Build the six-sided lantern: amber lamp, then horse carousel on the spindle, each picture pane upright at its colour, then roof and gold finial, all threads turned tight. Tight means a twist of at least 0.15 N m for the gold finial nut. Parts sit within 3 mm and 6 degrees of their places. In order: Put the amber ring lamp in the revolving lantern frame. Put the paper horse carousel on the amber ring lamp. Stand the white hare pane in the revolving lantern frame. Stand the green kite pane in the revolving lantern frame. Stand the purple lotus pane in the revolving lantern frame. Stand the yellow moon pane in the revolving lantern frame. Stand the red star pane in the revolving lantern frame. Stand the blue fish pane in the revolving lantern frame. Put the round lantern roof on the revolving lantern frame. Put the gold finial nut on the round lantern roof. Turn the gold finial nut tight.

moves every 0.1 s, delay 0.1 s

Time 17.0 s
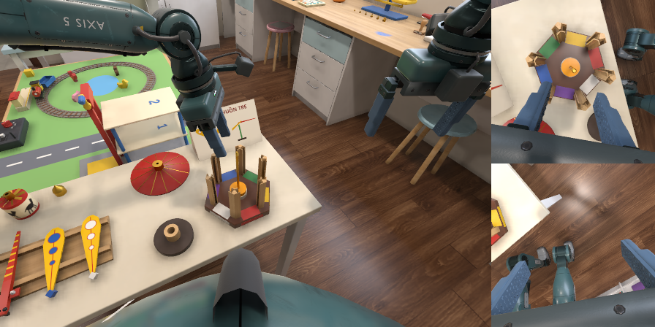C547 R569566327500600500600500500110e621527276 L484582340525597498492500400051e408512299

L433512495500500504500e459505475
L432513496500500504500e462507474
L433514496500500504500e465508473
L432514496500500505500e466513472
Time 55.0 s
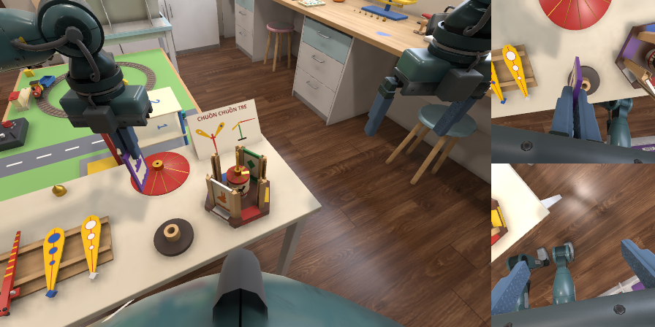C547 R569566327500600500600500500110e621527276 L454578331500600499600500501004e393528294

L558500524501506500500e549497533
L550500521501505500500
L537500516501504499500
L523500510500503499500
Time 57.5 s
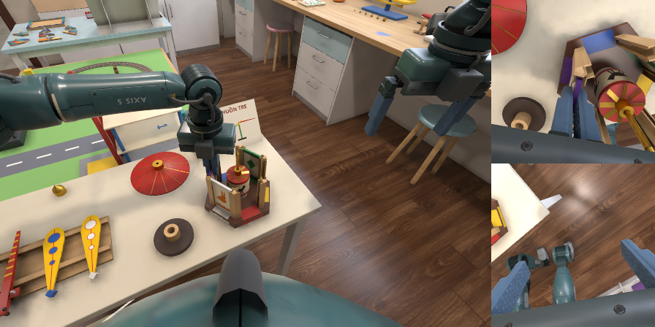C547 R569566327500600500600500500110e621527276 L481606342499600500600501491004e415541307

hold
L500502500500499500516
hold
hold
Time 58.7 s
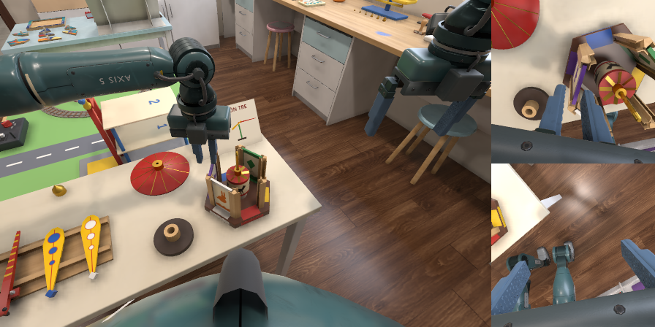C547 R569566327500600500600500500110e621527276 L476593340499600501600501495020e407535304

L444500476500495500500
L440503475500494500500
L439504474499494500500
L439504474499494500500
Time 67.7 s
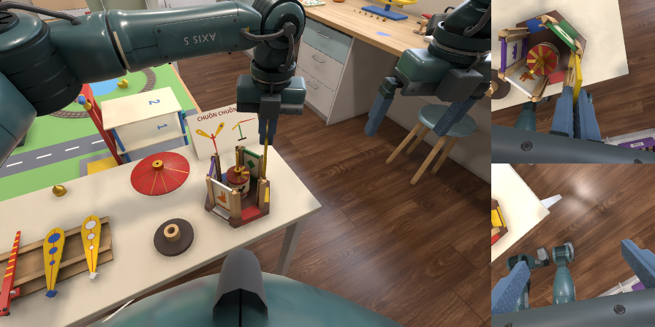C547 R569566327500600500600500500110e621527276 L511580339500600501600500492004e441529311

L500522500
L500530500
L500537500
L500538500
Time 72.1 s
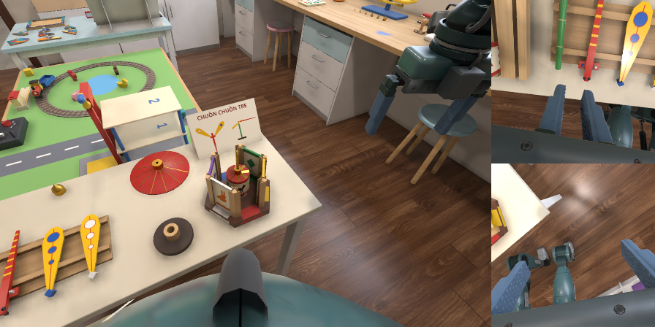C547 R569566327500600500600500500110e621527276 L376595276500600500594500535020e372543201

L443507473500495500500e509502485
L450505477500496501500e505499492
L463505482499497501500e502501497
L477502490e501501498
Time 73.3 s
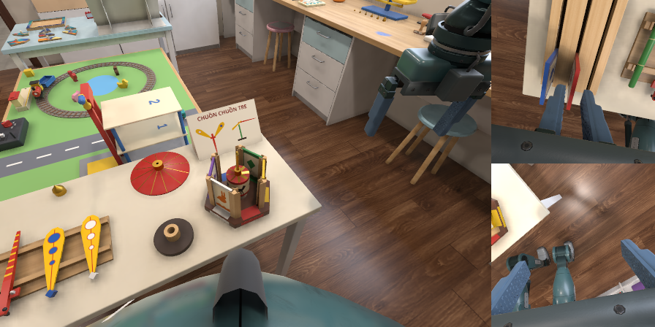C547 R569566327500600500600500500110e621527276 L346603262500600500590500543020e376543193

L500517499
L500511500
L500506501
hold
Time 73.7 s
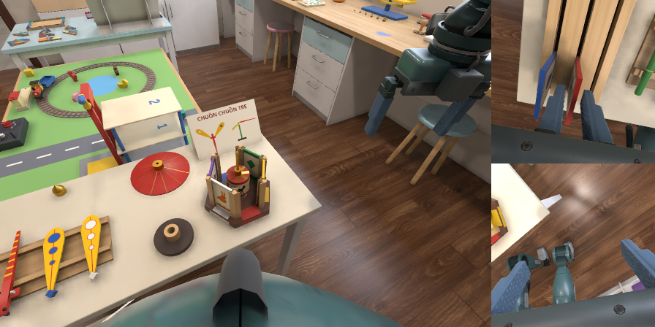C547 R569566327500600500600500500110e621527276 L346609262500600501590500543020e376544193

hold
hold
L500499500500500500480
hold
hold
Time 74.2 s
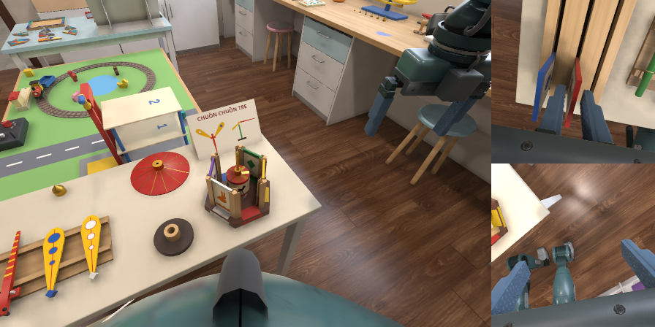C547 R569566327500600500600500500110e621527276 L346609262500600501590500543010e376544193

hold
hold
hold
L500496500
L500488500e501503499
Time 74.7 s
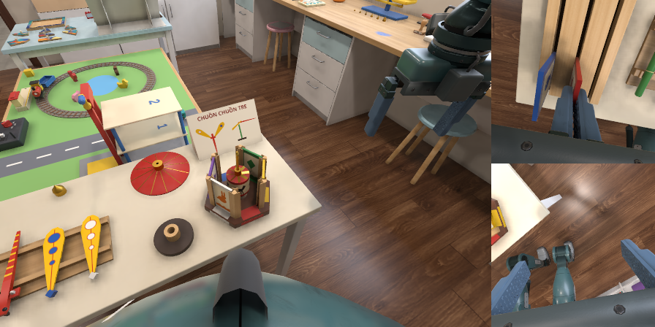C547 R569566327500600500600500500110e621527276 L346609262500600501590500543004e376544193

L503475501500502500500
L508461504500506500500
L522459510499511500500
L539466518499514500500e496498506
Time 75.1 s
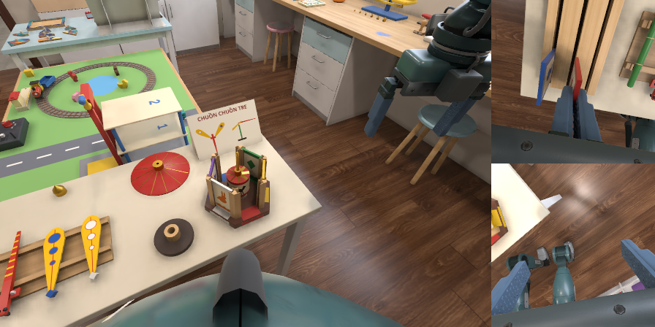C547 R569567327500600500600500500110e621527276 L348599262500600501592500540004e377543193

L553473523500516500500e494502511
L558477525500517499500e491501515
L559479526500517499500e487498524
L560480527500517499500e484497531
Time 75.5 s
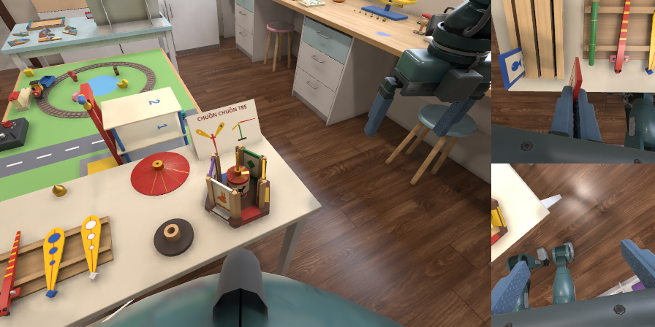C547 R569567327500600500600500500110e621527276 L370586272499600500599501516004e373542199

L561481527500517499500e482498538
L561482526500517499500
L561486526500517499500
L562489528500517499500
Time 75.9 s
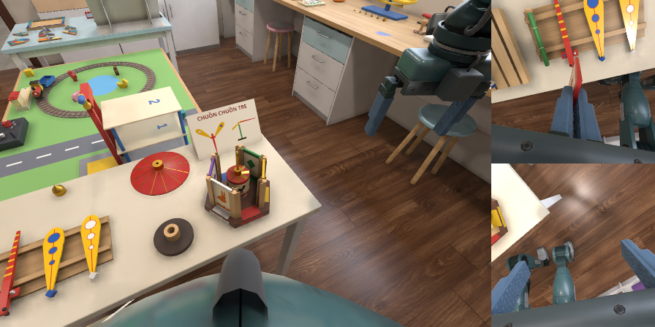C547 R569566327500600500600500500110e621527276 L395577282499600500600501491004e366540218

L562493528500517499500
L563496528500517499500
L564499528500517499500e510489582
L563500528500517499500e518489580
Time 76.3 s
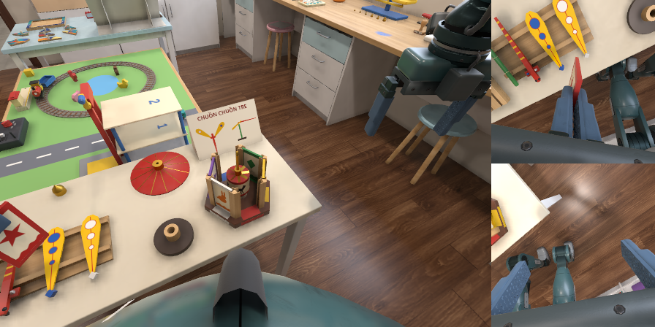C547 R569566327500600500600500500110e621527276 L418575292499600500595501470004e365537242

L563500528500517499500e527490578
L562501527500517499500e535491572
L562500527500517499500
L563500528501517499500
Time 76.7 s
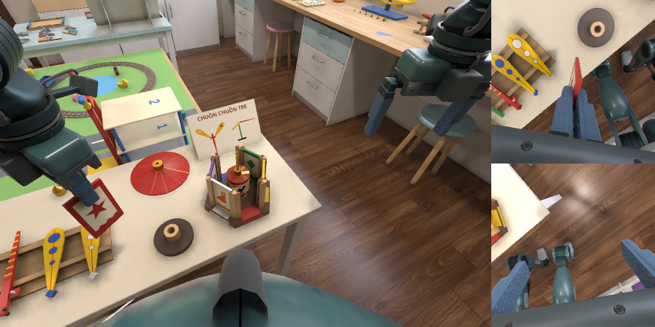C547 R569566327500600500600500500110e621527276 L444575303499600500585500447004e376533275

L563501528501516499500
L563501529500517499500
L563501528500517499500
L563501528501517499500
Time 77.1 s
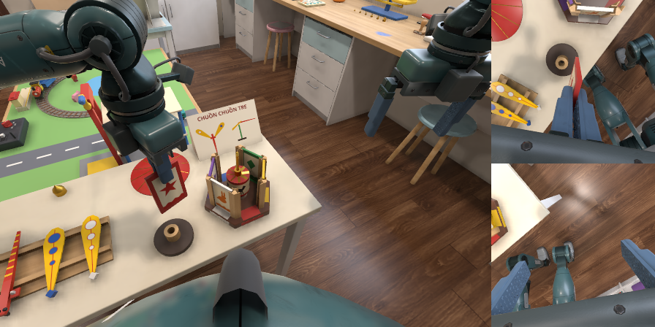C547 R569566327500600500600500500110e621527276 L474575315499600499567500426004e405531302

L560502527501516499500
L555503526500515499500
L543506521501512500500
L526511513501508500500
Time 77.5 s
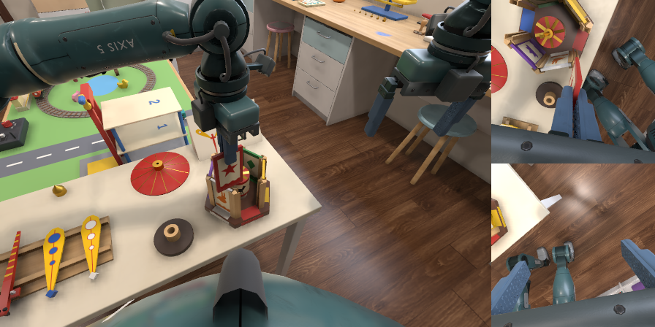C547 R569567327500600500600500500110e621527276 L498576325500600499548499413004e427531310

L511511507501505499500
L503506504
hold
hold
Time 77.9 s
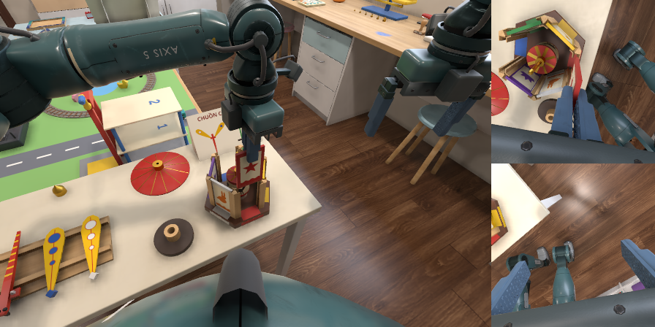C547 R569566327500600500600500500110e621527276 L503579327500600500543500410004e430533311

hold
L499502500
L499505499501500500500
L499509499
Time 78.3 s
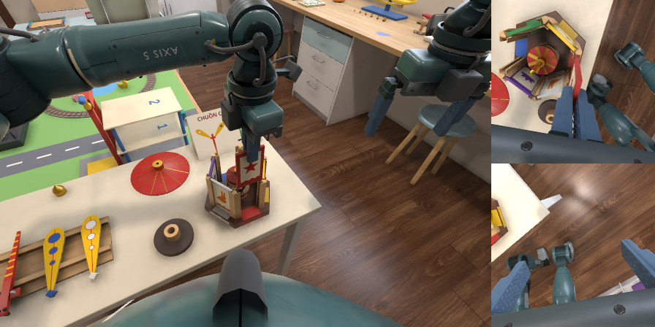C547 R569566327500600500600500500110e621527276 L503579327500600500543500410004e430533311

L499512500
L500519500
L500526500
L500534500
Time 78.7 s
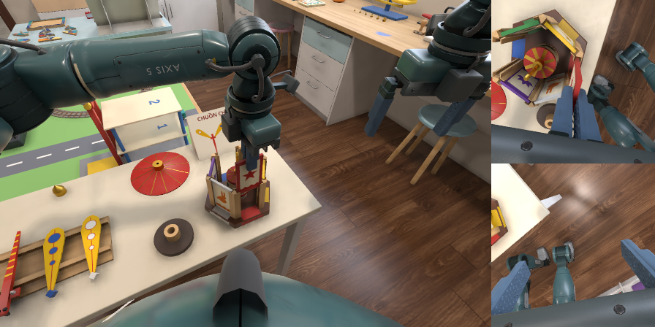C547 R569566327500600500600500500110e621527276 L503587327500600501543501410004e429537311

L500538500
L500536499e501513500
L500530499e502510500
L500521500e502509500
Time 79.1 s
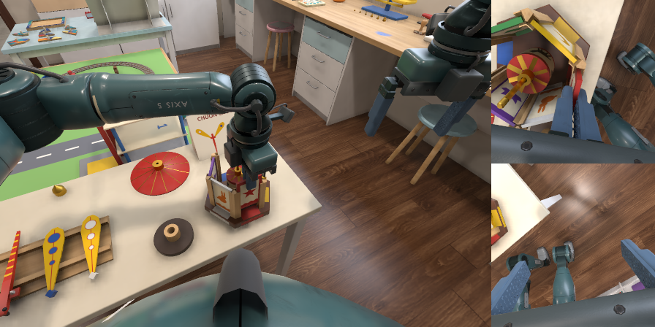C547 R569566327500600500600500500110e621527276 L503600327500600501543501410004e429542311

L500514500e499509499
L500508500
L500504501
hold
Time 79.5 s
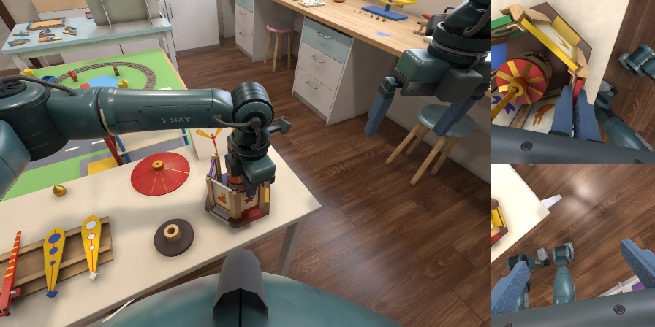C547 R569567328500600500600500500110e621527276 L503606327500600501543501410004e429546311

hold
hold
L500502500501500500516
hold
L500502500
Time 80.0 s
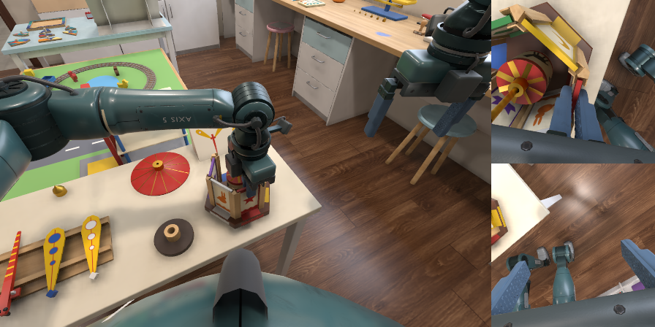C547 R569567327500600500600500500110e621527276 L503606327500600501543501410015e429546311

hold
L500496500
L500488500
L498476499500499500500
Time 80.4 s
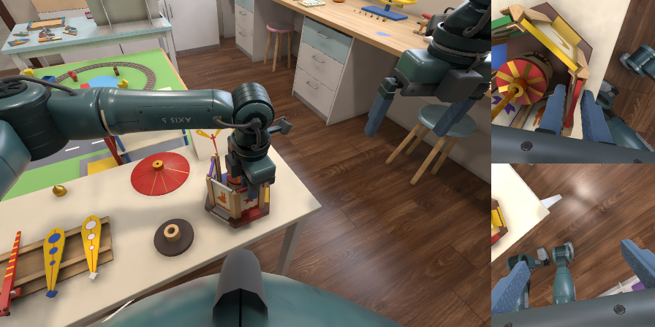C547 R569567327500600500600500500110e621527276 L503606327500600502543501410020e429546311

L494465497500496500500
L482467493500492500500
L465480485499488500500
L451493479499486500500
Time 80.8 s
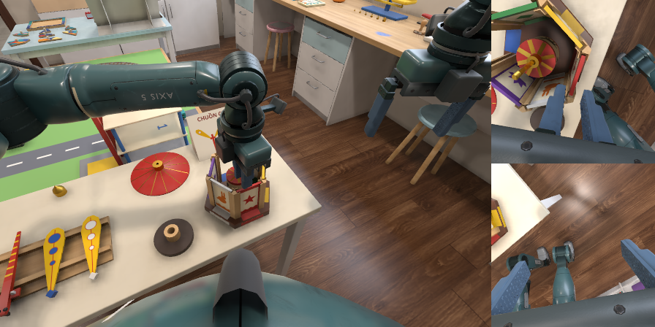C547 R569567327500600500600500500110e621527276 L495593324500600501552501415020e421539309

L445499476500485500500
L442502475500484500500
L441504474499484501500
L439504474499484501500
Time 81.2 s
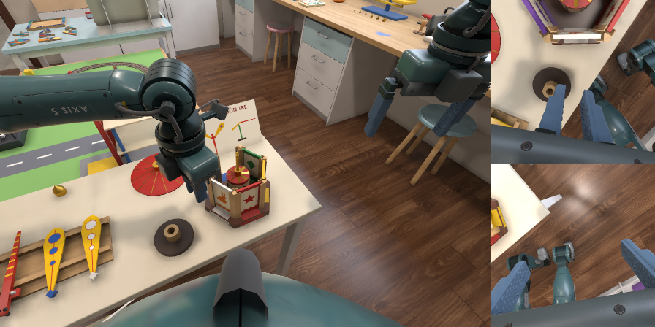C547 R569567327500600500600500500110e621527276 L471593314500600501570501429020e397540298

L439503474499484500500
L439503473500484500500e449498443
L441504474499484501500
L440504474499484501500
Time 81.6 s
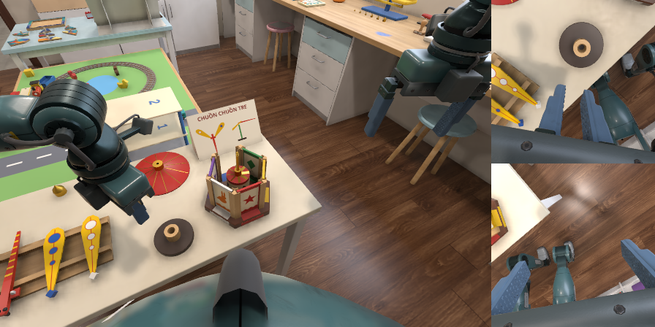C547 R569566327500600500600500500110e622527276 L449594304500600501583501444020e380540282

L439503474499484501500
L440503473500484500500
L440503473500484500500
L441503474499484501500
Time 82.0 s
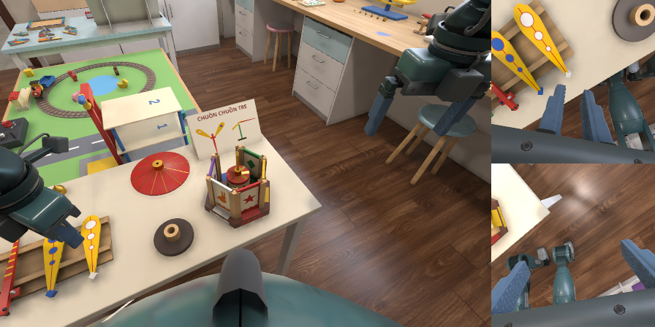C547 R569566327500600500600500500110e621527276 L424595294500600501594500465020e366540250

L440503474499484501500
L440503474500484501500e509498430
L439503473500484501500e515500437
L441503475500484500500e517499450
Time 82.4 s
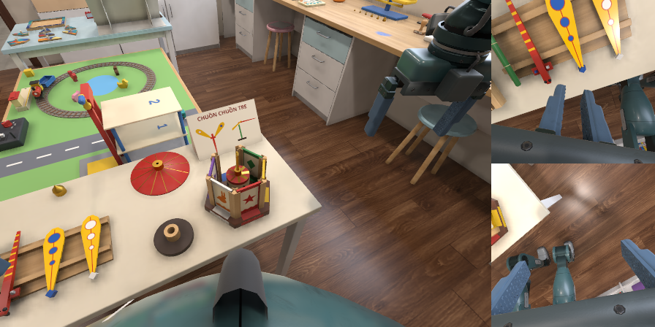C547 R569566328500600500600500500110e621527276 L399597283500600501599500488020e366538218

L439503474499483500500e517499457
L440503474500484500500e516500467
L441503474500484501500e514501475
L441503474500484501500
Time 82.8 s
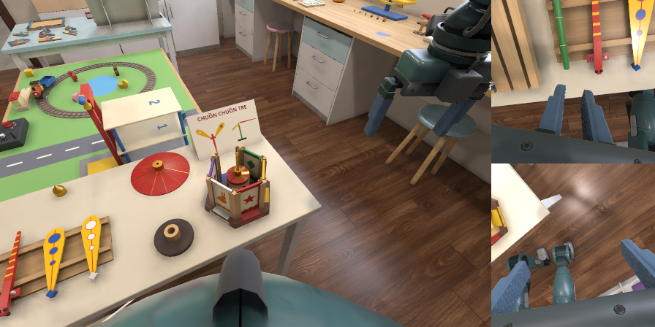C547 R569567328500600500600500500110e621527276 L373598272501600501599499512020e373539199

L440503474499484501500
L444502476500485501500e504499494
L447502477500486501500e501503498
L458502482500489500500
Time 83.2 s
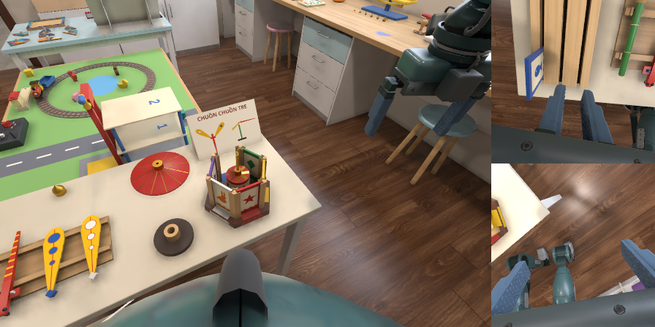C547 R569566327500600500600500500110e621527276 L349599262500600500594500534020e377537193

L472501489500493500500
L485501495500496501500
L494500498
hold
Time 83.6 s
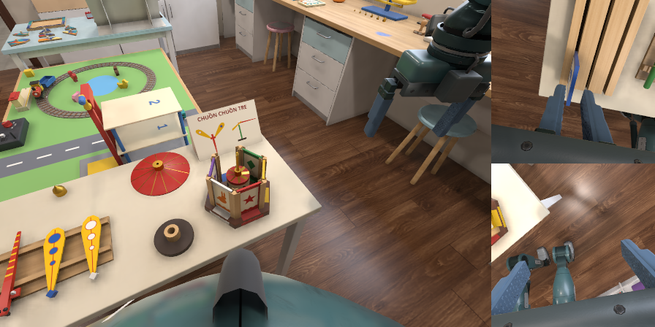C547 R569567327500600500600500500110e621527276 L338600258500600500590500543020e376538193

hold
hold
L500505500
L500511500
L500518501
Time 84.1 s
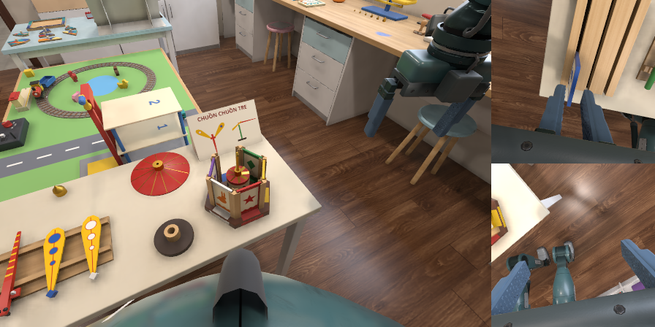C547 R569567327500600500600500500110e621527276 L338601257500600500590500543020e376538193

L500521501
L500517500499499500500e497504503
L500512500e498504502
L500506501500500500500
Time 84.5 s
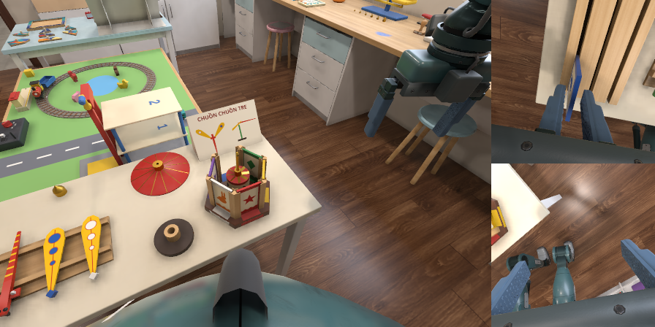C547 R569566327500600500600500500110e621527276 L338609258500600499590500544020e376539194

hold
hold
L500499500500500500480
hold
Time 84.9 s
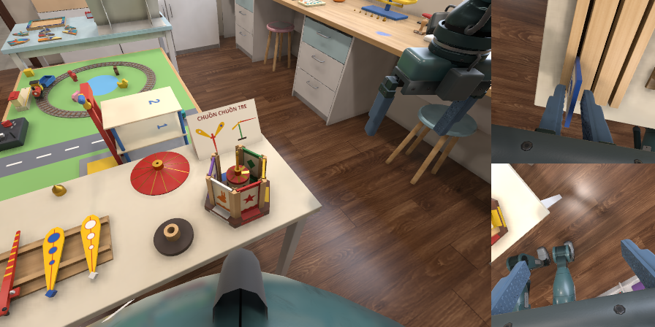C547 R569566327500600500600500500110e621527276 L338609258500600500590500543020e375539195

hold
hold
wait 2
L500499500
L500492500
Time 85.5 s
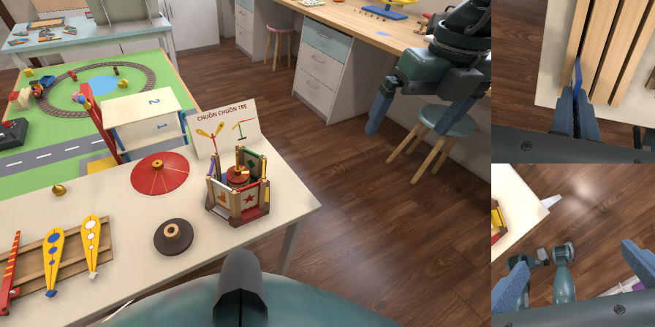C547 R569566327500600500600500500110e621527276 L338609258500600500590500543004e375539195

L501483500500501500500
L506470504500504500500
L513460509500507500500e502497497
L528461519500511500500e499499502
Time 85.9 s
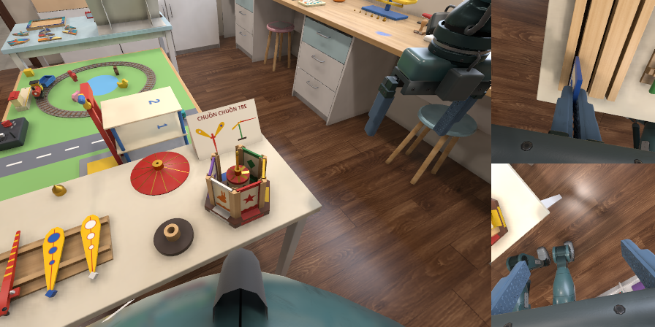C547 R569566327500600500600500500110e621527276 L340600259500600500592500540004e376537193

L541468528500514499500e496498507
L549476533500515499500e492498514
L551480534500515499500e489501520
L552481535500516499500
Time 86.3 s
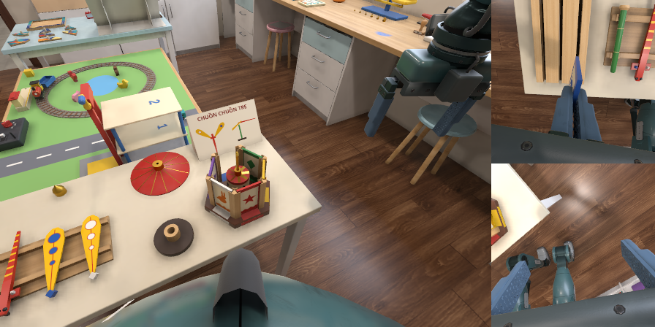C547 R569567327500600500600500500110e621527276 L354588268500600500597501524004e375537196

L553481535500516499500
L553482535500516500500
L552483535500515500500
L553486535500515499500
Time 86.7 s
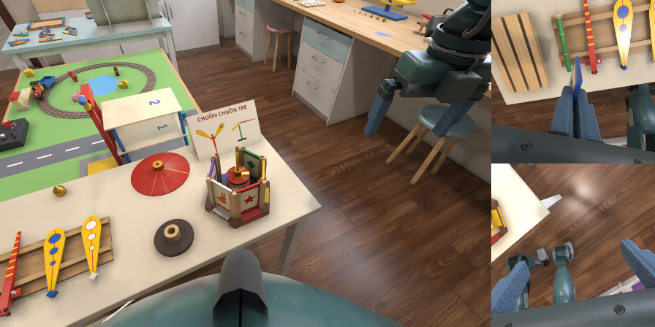C547 R569567327500600500600500500110e621527276 L379580284499600500600501498004e367537214

L555489536500516499500
L555493537500516499500
L554496536501515499500
L555499536501516499500
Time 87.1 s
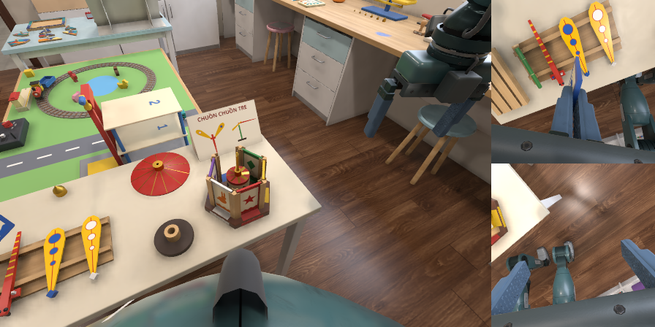C547 R569567327500600500600500500110e621527276 L399575297499600499597501478004e364537233

L555500536500516499500
Re500501500 L556500537500516499500e519500569
L555500537501516500500
L555500537501516500500
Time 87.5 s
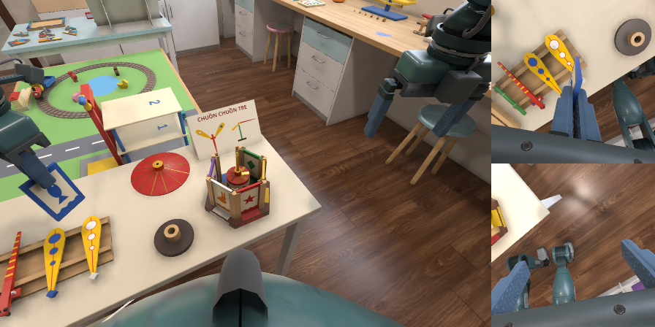C547 R569567327500600500600500500110e621527276 L426575314500600499588500453004e373538269

L556501536500516499500
L556501536500516499500
L556500536501516500500
L555500536501516500500e547494542
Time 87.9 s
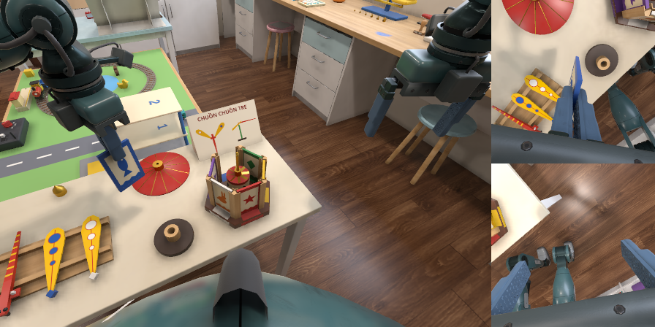C547 R569567327500600500600500500110e621527276 L449575329500600499575500434004e390538292

L554500537501516499500
L555500537501516499500
L554501536501515499500
L550503534501514500500
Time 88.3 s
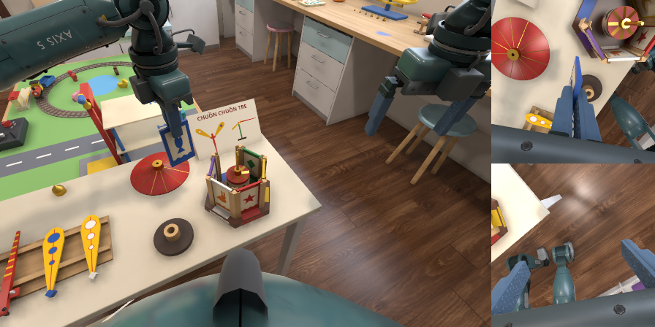C547 R569566327500600500600500500110e621527276 L469574342500600499561500421004e407536304

L544506530500513500500
L530509521501510499500
L516510512501506499500
L505507505
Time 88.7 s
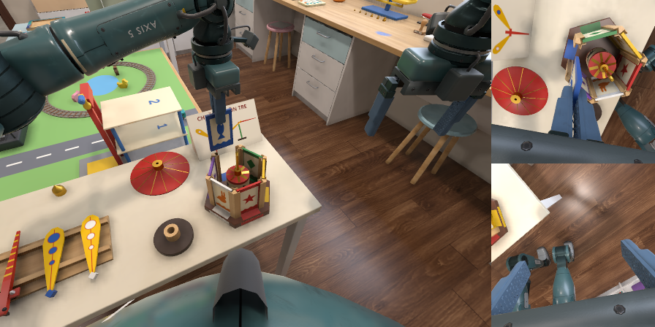C547 R569566327500600500600500500110e621527276 L488576353500600499545500411004e428535311

hold
hold
hold
hold
hold
